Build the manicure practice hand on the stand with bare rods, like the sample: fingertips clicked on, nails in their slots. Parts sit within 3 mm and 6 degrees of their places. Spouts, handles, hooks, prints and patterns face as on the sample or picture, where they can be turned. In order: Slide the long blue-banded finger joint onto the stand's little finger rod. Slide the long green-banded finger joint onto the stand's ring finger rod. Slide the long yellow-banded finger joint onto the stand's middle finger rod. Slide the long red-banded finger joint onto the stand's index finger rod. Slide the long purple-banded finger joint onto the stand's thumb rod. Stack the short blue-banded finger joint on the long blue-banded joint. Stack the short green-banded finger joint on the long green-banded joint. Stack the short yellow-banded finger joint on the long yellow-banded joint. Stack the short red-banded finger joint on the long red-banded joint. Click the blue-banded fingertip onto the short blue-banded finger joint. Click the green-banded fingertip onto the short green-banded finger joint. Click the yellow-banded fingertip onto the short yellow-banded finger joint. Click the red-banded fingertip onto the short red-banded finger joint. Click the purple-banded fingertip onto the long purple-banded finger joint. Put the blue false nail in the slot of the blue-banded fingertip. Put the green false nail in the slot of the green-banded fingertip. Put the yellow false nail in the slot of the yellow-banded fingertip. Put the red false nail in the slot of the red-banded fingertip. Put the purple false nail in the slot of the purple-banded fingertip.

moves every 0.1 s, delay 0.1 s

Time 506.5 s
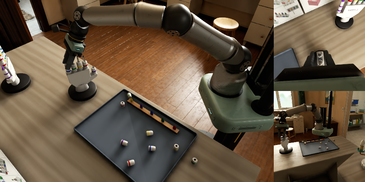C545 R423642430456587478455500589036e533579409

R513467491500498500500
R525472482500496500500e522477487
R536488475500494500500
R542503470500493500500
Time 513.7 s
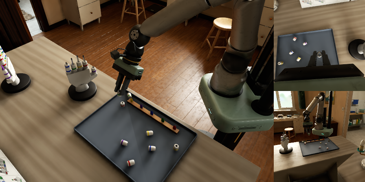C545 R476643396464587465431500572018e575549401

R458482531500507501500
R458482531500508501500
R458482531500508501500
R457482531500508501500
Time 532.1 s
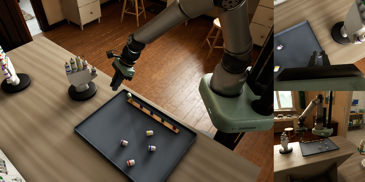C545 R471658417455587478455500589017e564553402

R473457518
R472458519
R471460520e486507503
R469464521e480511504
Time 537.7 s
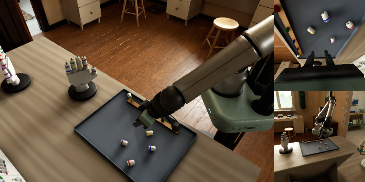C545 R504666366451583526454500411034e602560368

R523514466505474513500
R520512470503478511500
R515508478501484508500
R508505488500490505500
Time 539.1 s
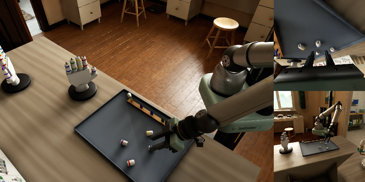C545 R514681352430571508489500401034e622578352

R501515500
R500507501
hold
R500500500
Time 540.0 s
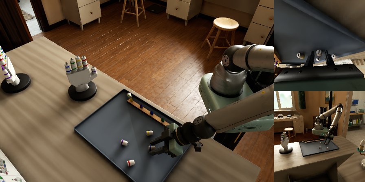C545 R514685352430571507490500401018e621581350

hold
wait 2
R500495500500501500500
R499485502500502499500
R491479510500507495500
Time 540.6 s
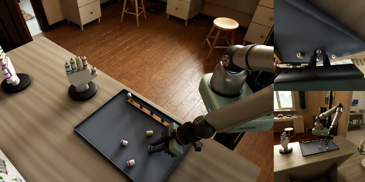C545 R514682352430571508488500401018e621578352

R479478522498517489500
R470480531496524485500
R468481534494526483500
R468481534492527483500
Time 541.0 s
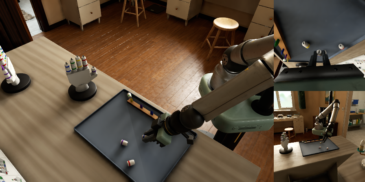C545 R505674363448582521462500408018e597562366

R468481533490527484500
R468482533489527485500
R467482532488528487500
R466481531486528488500
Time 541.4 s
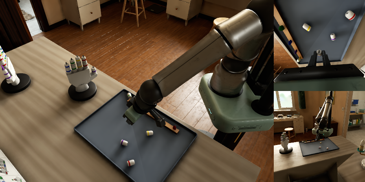C545 R491665377478595522427500431018e575559380

R466481530485527489500
R465481530484527491500
R465481529483528494500
R464480529482528496500
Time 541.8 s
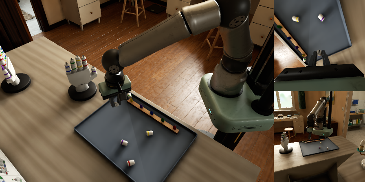C545 R476657390499600503405500468018e557562392

R463480529481527497500
R461480528481527499500
R460479528482528501500
R460479528482528503500e481509526
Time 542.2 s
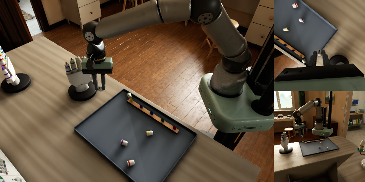C545 R457646405496596472401500515018e545566405

R459479529482527505500
R458478530483527507500
R457477531484528509500
R458478531484528511500
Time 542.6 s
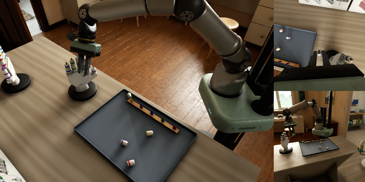C545 R441638417475586456413500550018e540569417

R459479530486527512500
R466486525490521510500
R480501515495513507500
R491508506498506504500
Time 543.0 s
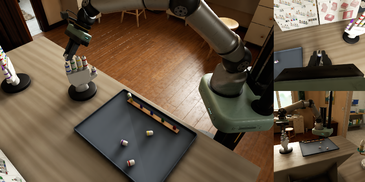C545 R425631429447572455436501576018e538569423

R498504501
hold
hold
hold
R500501500
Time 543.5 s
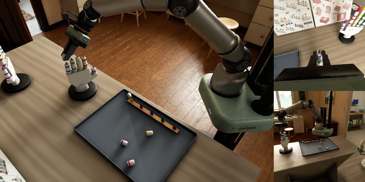C545 R424632430444570456438500578018e538569423

hold
R500500500
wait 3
R500504500500499500500
R500508500500497500500
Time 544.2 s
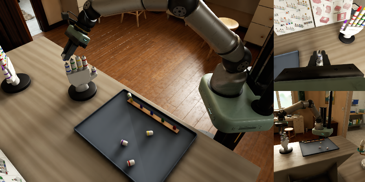C545 R424633430444570456438500578018e538570423

R500508500
R500506500
R500505500
R500505500
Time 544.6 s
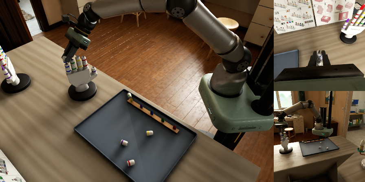C545 R424635430445570455436500577018e537571424

hold
hold
R500501500
R500499500
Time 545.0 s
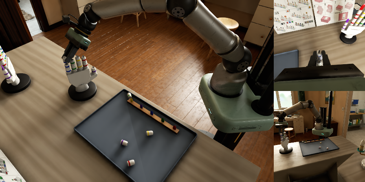C545 R424635430445570454436500577018e537571424

R499498500
R499499500
R499503500
R500505500
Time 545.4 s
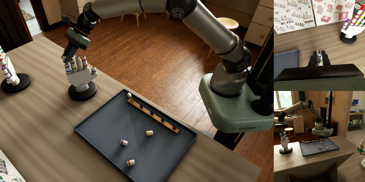C545 R424635430445570455436500577018e537571424

R500504500
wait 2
R500501500
R500499500
R501498501
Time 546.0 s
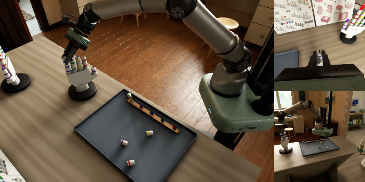C545 R424635430445570455436500577018e537571424

R502499501
R502503501
R500505500
R500504500
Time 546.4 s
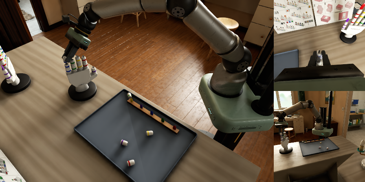C545 R424636430445570455436500577018e537571424

hold
hold
hold
R500503499
R500506499e497503497
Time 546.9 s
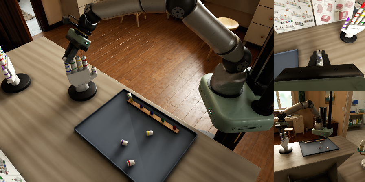C545 R424637430445570455436500577018e537571424

R499508499
R499510499
R498514498
R498517497
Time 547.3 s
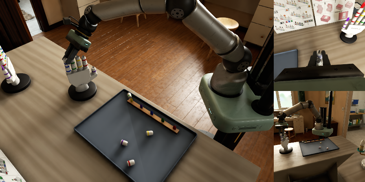C545 R424638430444569454436499577018e536571423

R498518497
hold
hold
R499508499
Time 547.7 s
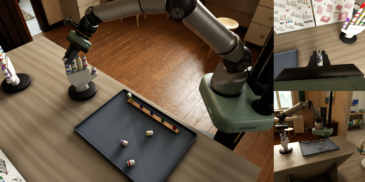C545 R424638430444569454436499577018e536572424

R501502500
R501500500
R501498499
hold
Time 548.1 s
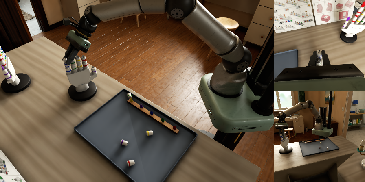C545 R424638430445570455436499577018e537571423

hold
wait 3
R501498500500500500520
hold
hold
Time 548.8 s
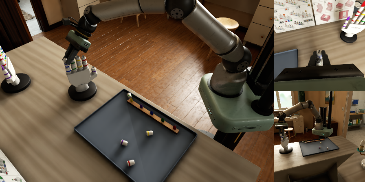C545 R424638430445570455436499577038e537571423

hold
hold
hold
R500495500
R500486500
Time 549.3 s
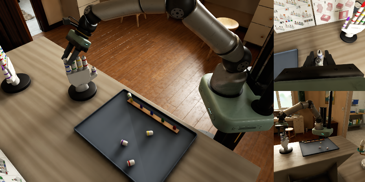C545 R424637430445570455436500577038e537571423

R504476499501499499500
R512468499502499497500
R525473497505499493500
R540491496509498490500e523480482
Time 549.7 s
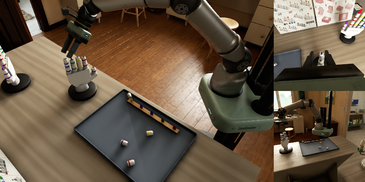C545 R430626430450575457435500576038e542565421

R546511495511497488500
R545526496510497489500
R541534497510498489500
R538537497509498490500
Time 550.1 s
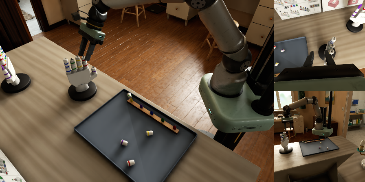C545 R451636427466589469432500573038e551559414

R537538497509498491500
R537538498509498491500
R537537497509497490500
R537537497509498490500
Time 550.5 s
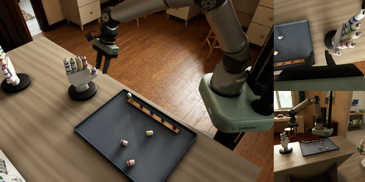C545 R468653426480596480429500571038e555558408

R537537497509498491500
R537537497509498491500e503505479
R536536498509498492500
R534534497509498492500
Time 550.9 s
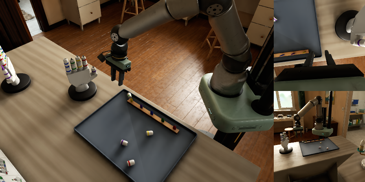C545 R484669424493600493427500569038e556559400

R529528498508498493500
R520520499505499495500
R511511500503500497500
R505505500
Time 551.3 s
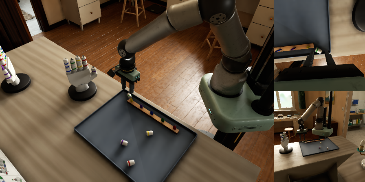C545 R492677424500600500427500568038e556562394

hold
hold
hold
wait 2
R500505499500499500500
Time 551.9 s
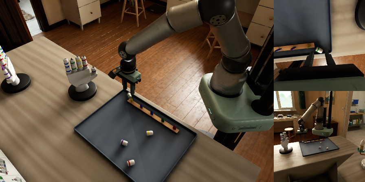C545 R492677424500600500427500568038e556562394

R500511499
R500515499
R500516500
R500513500
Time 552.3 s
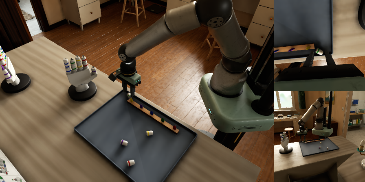C545 R492682423500600500426500567038e553565393

R500509500
R500505500
hold
hold
